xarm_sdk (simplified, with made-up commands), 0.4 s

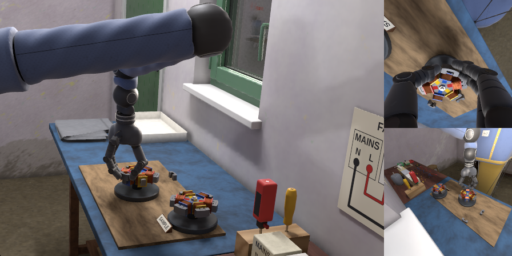R 560 56 103, 5 7 -100, -72 70 1, 31, tips 0 -27 175, 15 17 175, -15 36 178. Base. Camera 141 -1367 690, 40 88 -27, 92 -39 8
arm.set_servo_cartesian([560.4, 55.8, 102.7, 179.5, 4.8, -134.3])
arm.set_gripper_position(174)
arm.move_thumb(0.0, -27.3, 175.1)
arm.move_index(15.2, 17.0, 174.9)
arm.move_middle(-15.2, 35.9, 178.4)
base.move(0.0, 0.0, 0.0)

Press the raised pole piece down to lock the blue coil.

arm.set_servo_cartesian([556.1, 53.7, 133.2, 179.0, 4.5, -146.5])
arm.set_gripper_position(324)
arm.move_thumb(0.0, -40.5, 176.1)
arm.move_index(15.2, 38.7, 177.2)
arm.move_middle(-15.2, 40.4, 178.0)
